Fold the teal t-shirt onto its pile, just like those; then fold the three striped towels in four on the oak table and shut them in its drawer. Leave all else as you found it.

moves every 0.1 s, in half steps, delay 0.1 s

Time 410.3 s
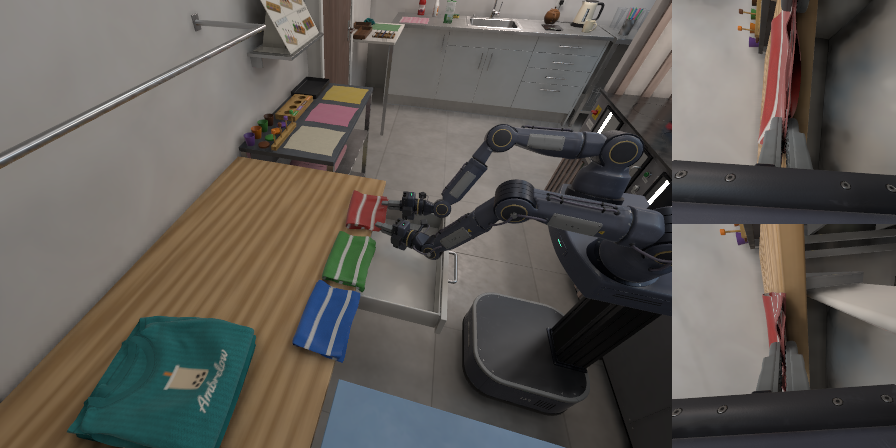C543 R549706497405516528515599495004e647634502 L540706466422515561515599495004e619629409

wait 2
R510492498 L509492496
R515486494500500498500 L515486494500500498500
R521482493 L519480494e505468505
R523478493499502496500 L522478491499500496500
R526480490499502496500 L526478488499500496500
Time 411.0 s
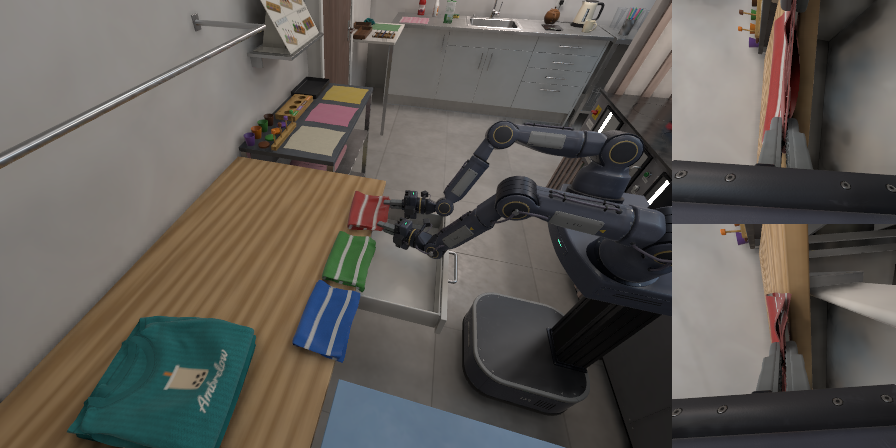C543 R551704496405517528516599495004e647631503 L542704465423516561516599495004e619625409

R528476487499500496500 L527476485499500494500
R529476485499500494500 L529476483499500494500
R531472483498500492500 L531474483499500494500
R534472480498500492500e509462510 L534474480496500493500
R534476480496500493500 L534476480496500493500
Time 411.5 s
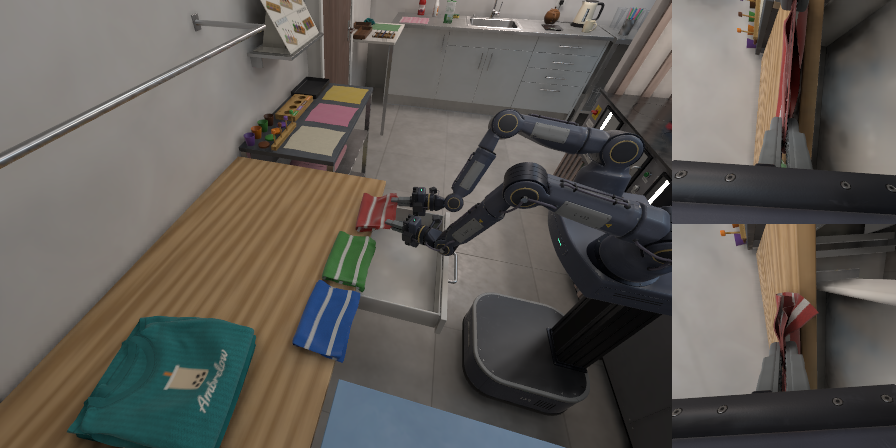C543 R557699493406521528520598494004e648621505 L548699462423520561520598494004e619614408

R534482480496500493500 L536480479496500493500
R534484480498500492500 L534484480498500492500
R536488479498502490500 L536488477498500490500
R534490480498502490500 L534492480498500490500e507472496
R532494480496500491500 L532494480496500491500
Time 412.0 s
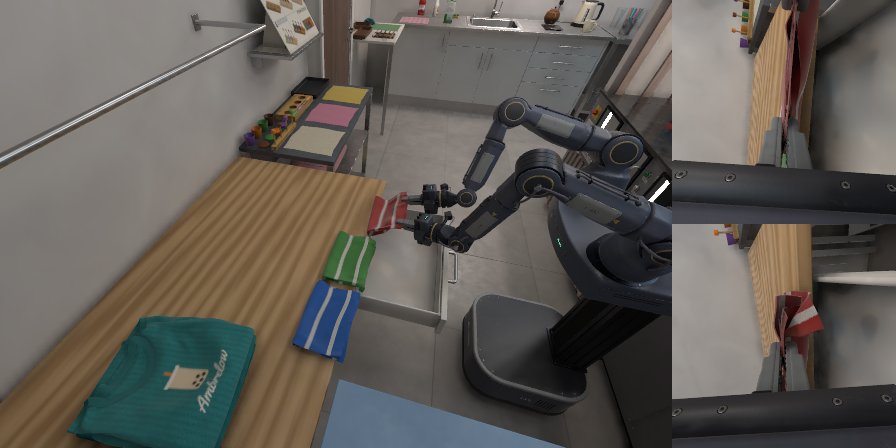C543 R567694488409529528528596492004e650612506 L558694457425527560528596492004e621603405

R529496483496500491500 L529496483496500491500
R525498486498500492500 L525498486496500493500
R520498489499500494500e505490505 L520498489499500494500
R513498495499500496500 L513498493499500496500
R506498499
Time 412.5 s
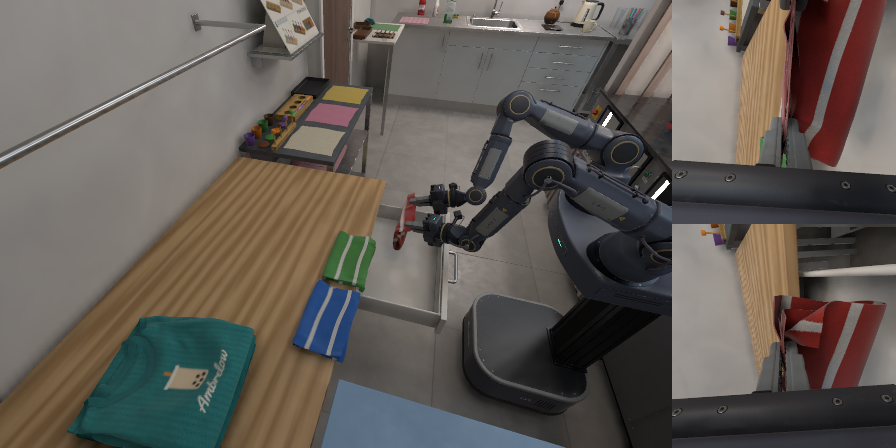C543 R574693484411537527535593490004e651608506 L565693453427534560535593489004e623598404

hold
hold
hold
hold
hold
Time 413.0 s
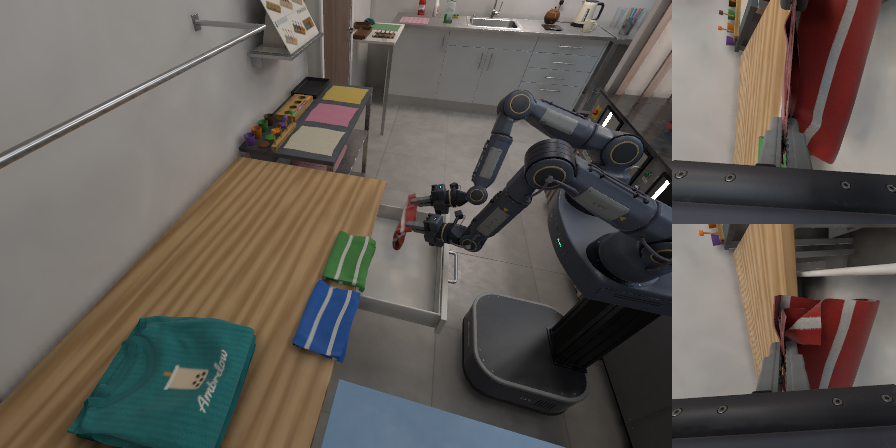C543 R574693484411537527536593489004e651607506 L565693453428535560536593489004e623597403

hold
hold
hold
hold
hold
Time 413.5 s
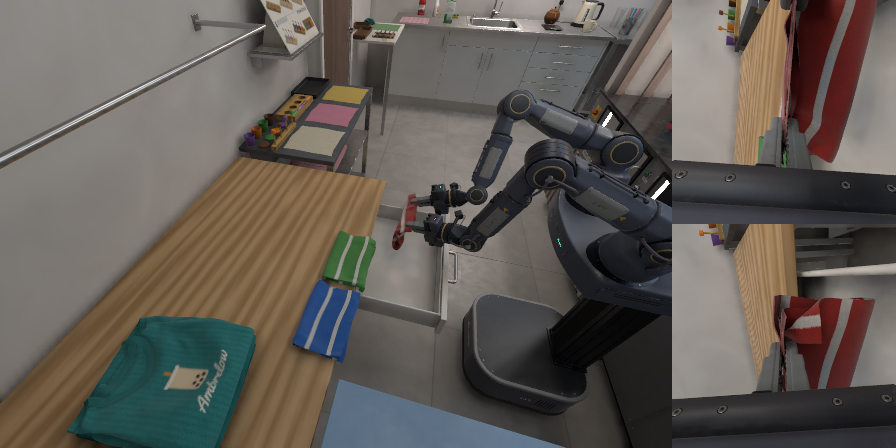C543 R574693484411537527536593489004e651607506 L565693453428535560536593489004e623597403

hold
hold
hold
hold
hold
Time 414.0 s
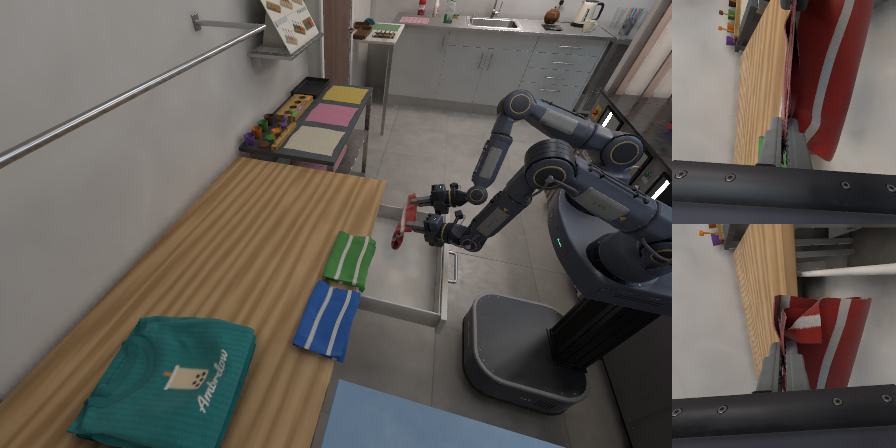C543 R574693484411537527536593489004e651607506 L565693453428535560536593489004e623597403

hold
hold
hold
hold
hold
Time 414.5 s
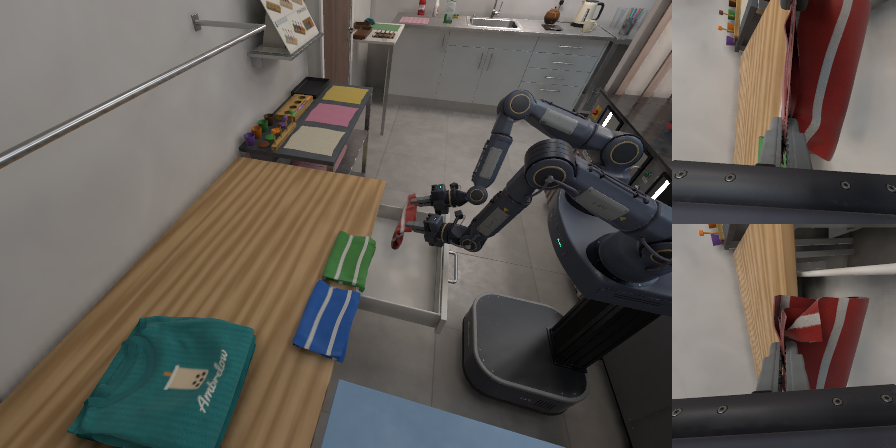C543 R574693484411537527536593489004e651607506 L565693453428535560536593489004e623597403

hold
hold
hold
R500484500 L502484500
R500468500 L500468500500500502500
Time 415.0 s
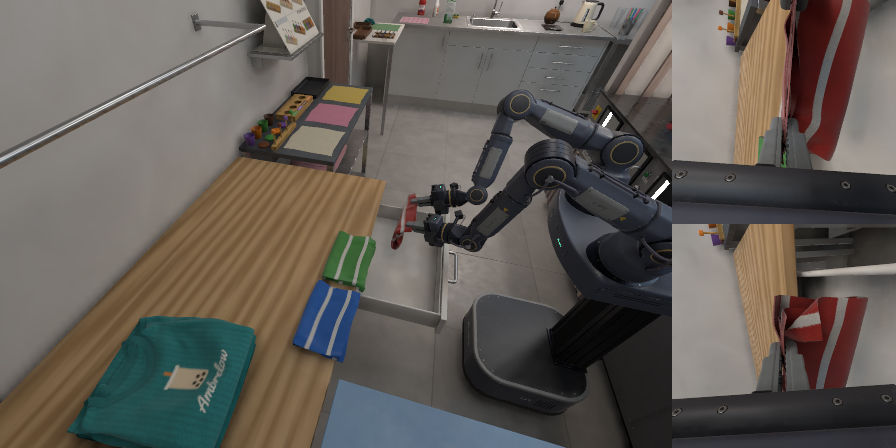C543 R574693484411537527536593489004e651607506 L565693453428535560536593489004e623597403

R498456500500500502500 L498454500
R496456501501500504500 L496454501500500502500
R493452504e511474504 L492452502501500504500e514470497
R489450505501500504500e514472505 L488452503
R487452505501500504500e513472503 L487452505501500504500
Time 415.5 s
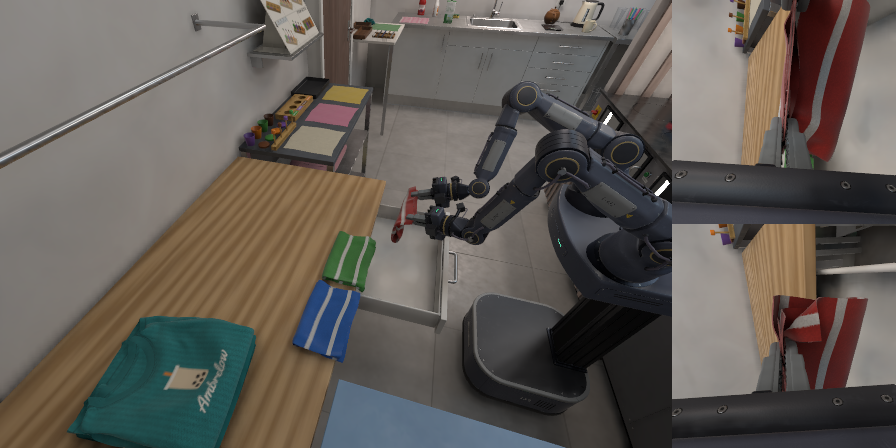C543 R573683484410535527534594490004e654600506 L564683453427533560534594490004e626590401

R485454506503500503500e510478500 L485454506501500504500
R483460506503500503500 L482462504501500506500
R479468507501502504500 L479470507
R475478508 L473476508
R471486509500500502500 L469484509
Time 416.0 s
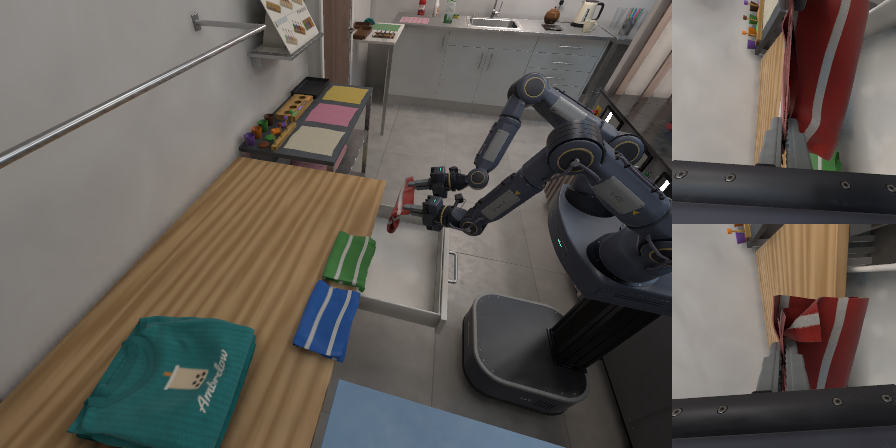C543 R568673486409532528531595491004e656595507 L559673455426530560530595490004e629584400

R464490514 L463490511
R455492517500500498500 L456492514
R447492519 L448492516500498498500
R441494520499500496500e488520494 L443494519e487526505
R441496522 L439494520500500498500e485530506
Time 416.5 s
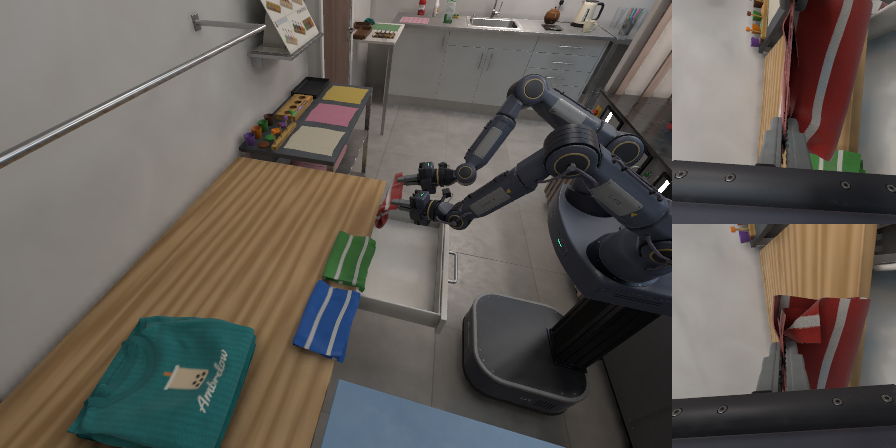C543 R557671489410532528531595491004e655596505 L548671458426530560531595490004e627587399

R438496523 L437496521500500498500
R439498520500500498500 L439498520499500496500
R441500520499500496500 L441502520
R441510520 L441510520499500496500
R445522519499500496500 L445522519499500496500
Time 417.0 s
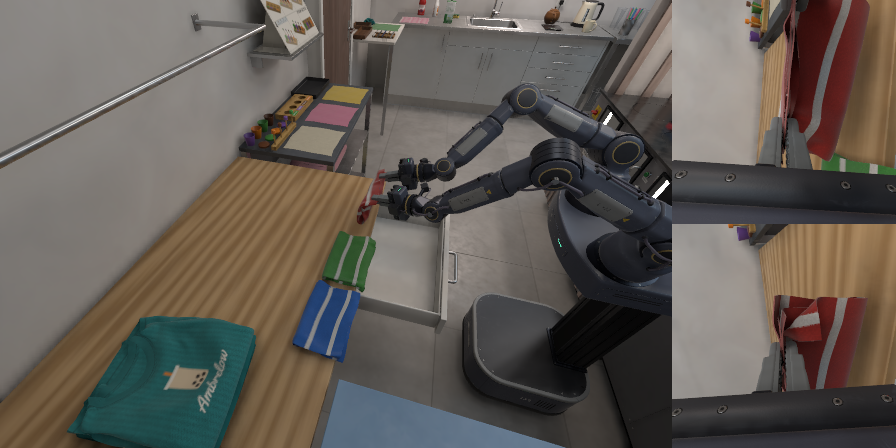C543 R541671494410535528533594490004e651602501 L532671463427532560533594490004e622595399

R462532513499500496500 L460530512499500496500
R483536506497500497500e486544493 L482536504e487550505
R512544497e496534507 L511542495500500498500
R529546493e499526513 L531548493
R538548487e501522512 L536546487
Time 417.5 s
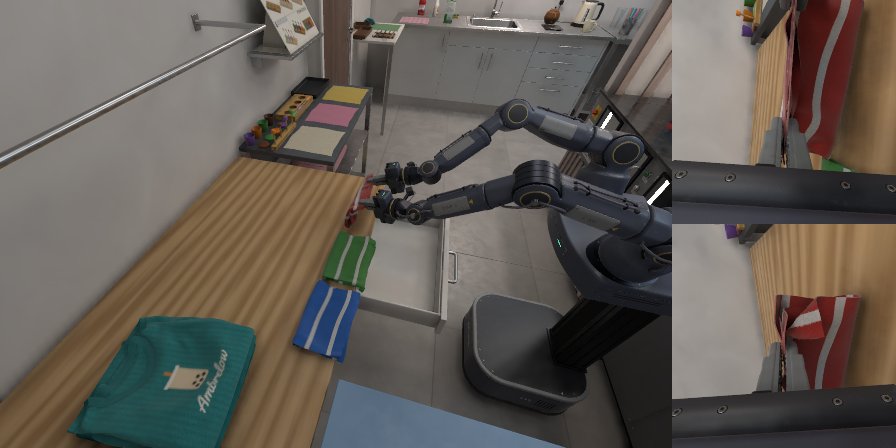C543 R532678497411537527536593489004e647612498 L523678465428534560535593489004e618608399

R538546487502500501500 L538546487500500502500
R538544487503500503500 L536542487501500506500
R537540489501500506500 L536540487502500508500
R537538489502500508500 L536536487502500508500
R534534488502500508500 L536534487501500506500
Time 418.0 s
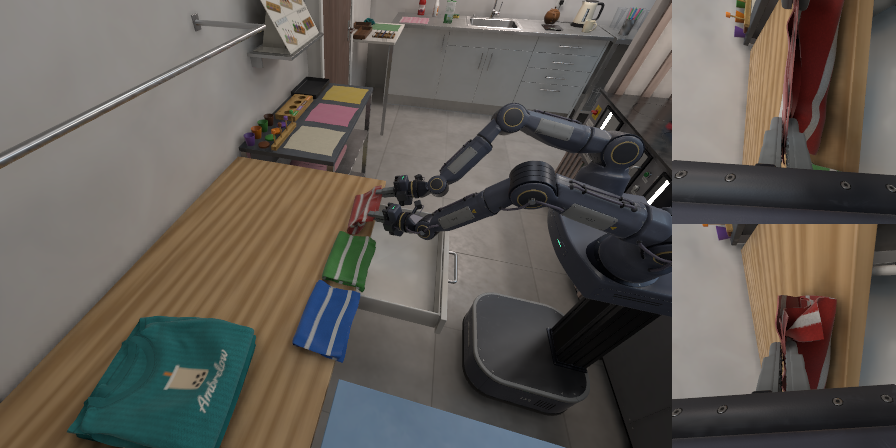C543 R542691494410535527534594490004e647617501 L533690463427532560533594490004e618610401

R534530488501500506500 L534530488501500506500
R535528490503500505500 L534528488501500506500
R535526490503500505500e502526510 L535526490501500506500
R533524490501500506500e502526510 L532524488503500505500
R531518491501502506500 L531520491503500505500
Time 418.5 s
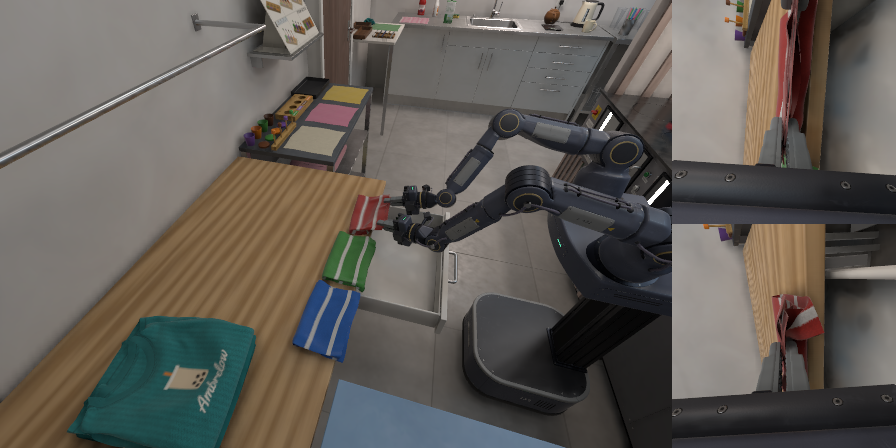C543 R550699491408529528528596492004e647622503 L541699460425528560528596491004e618614403

R528518489501500506500 L528518489501500506500e500518510
R526516490501500506500 L528516489501500506500
R523512493 L525512492
R515506494502500501500 L515506494
R508502498 L506500499500500502500
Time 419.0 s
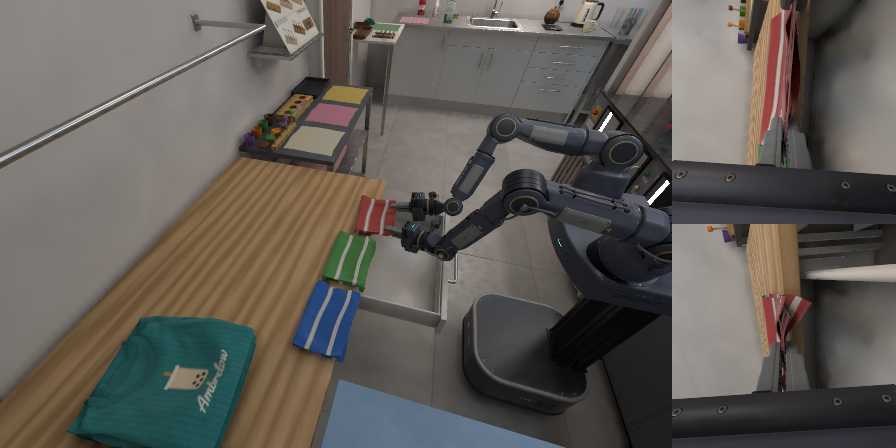C543 R557703489407525528524597492004e648626504 L548704458424523561524597493004e618618404

R502498500500500502500 L502498500
hold
R502498500
R502498500500500500518
hold
hold
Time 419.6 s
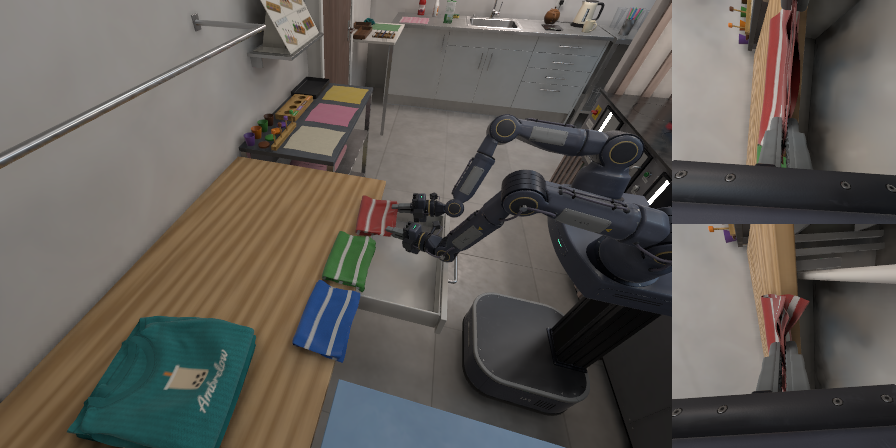C543 R558704489407524528523597493004e647627504 L549704458424523561523597493004e617618404

hold
hold
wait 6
R503498503
R504498509500500498500
R503496514
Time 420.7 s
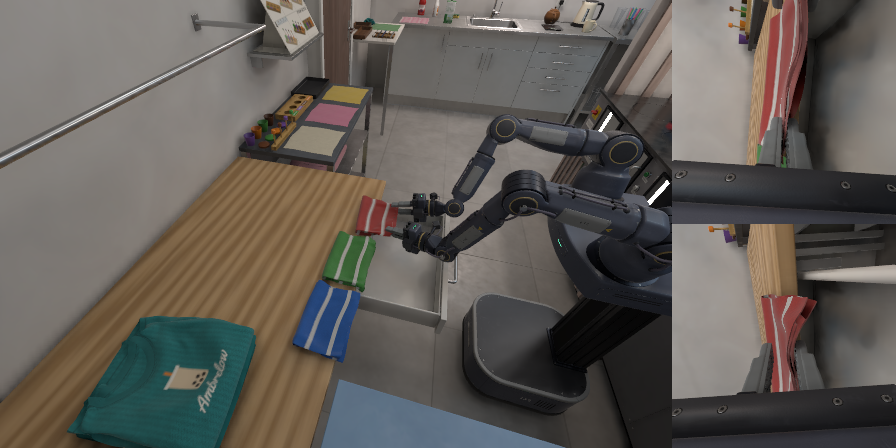C543 R558704489407524528523597493022e648627504 L549704458424523561523597493004e617618404

R504496516499500496500
R504498518
R505496519499500496500
R505496519
R504496518499500496500
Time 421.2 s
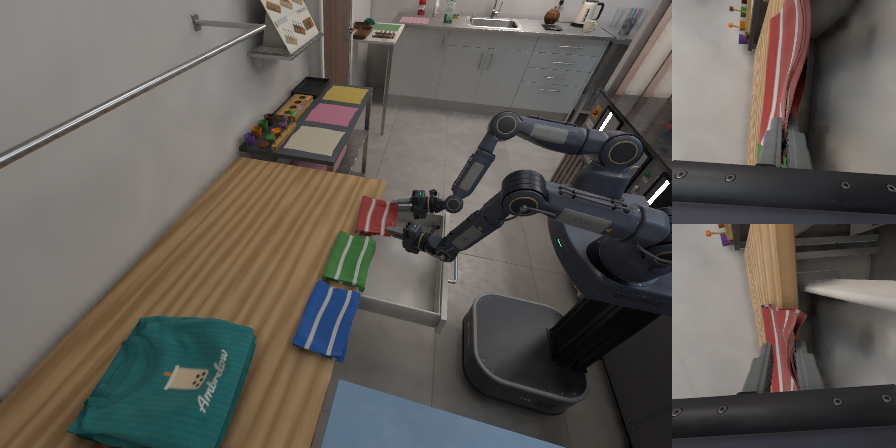C543 R558704493408527528526596492022e649624506 L549704458424523561523597493004e617618404

R503498514
R502496510
R503498505
hold
R502498500
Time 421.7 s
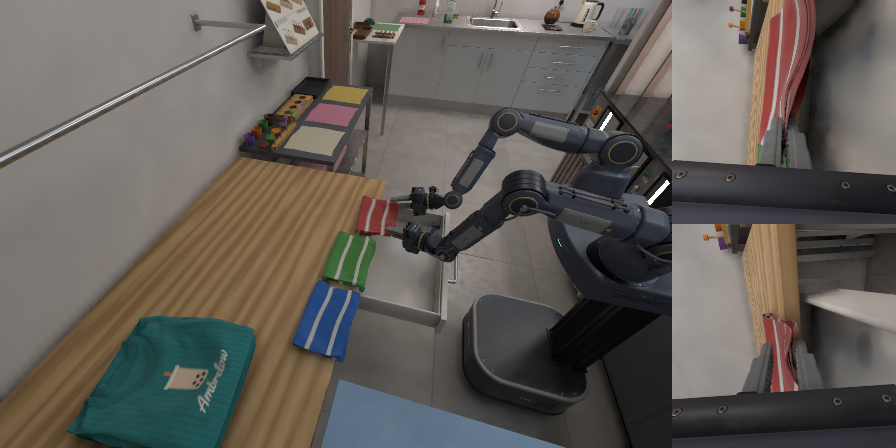C543 R559703497408529528528596492022e650623508 L549704458424523561523597493004e617618404

hold
hold
hold
R502498500500500500478
hold
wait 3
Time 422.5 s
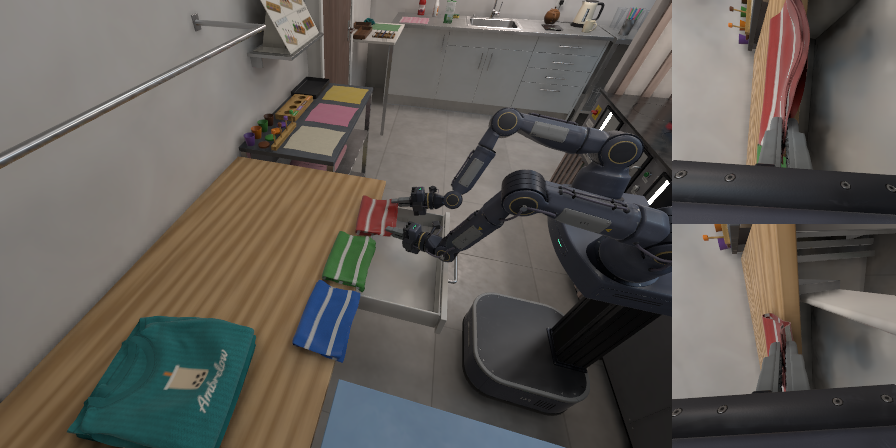C543 R559703497408529528528596492004e650623508 L549704458424523561523597493004e617618404

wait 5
R506496499500500498500 L505496497500500498500
R511494495 L511494495499500496500
R517490494500500498500e504494507 L515490492499500496500
R519490494500500498500 L517490492499500494500
R519488495499500496500 L518488490497500495500
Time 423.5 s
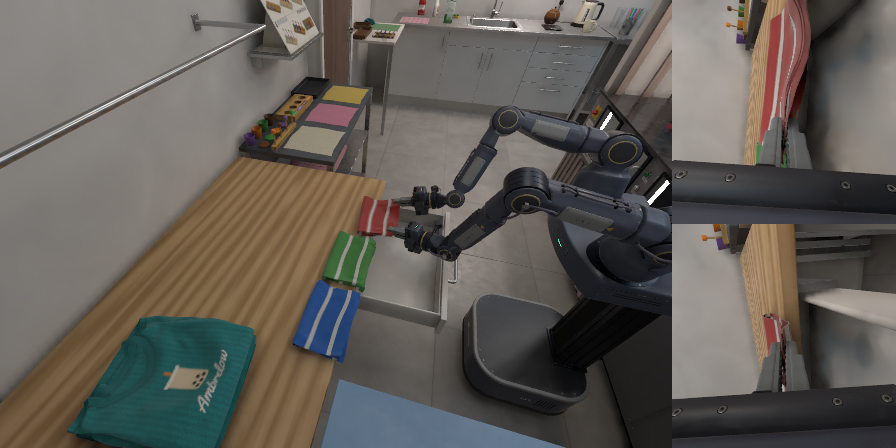C543 R561702496409530528529595491004e650621509 L551703457424525561525596492004e618616403

R521486493499500496500 L520486489496500493500
R522484491499500496500 L520484487498500492500
R522484491499500496500 L522484489498500492500
R524484488498500492500 L523484486496500491500
R525480486496500491500 L525480484495500489500
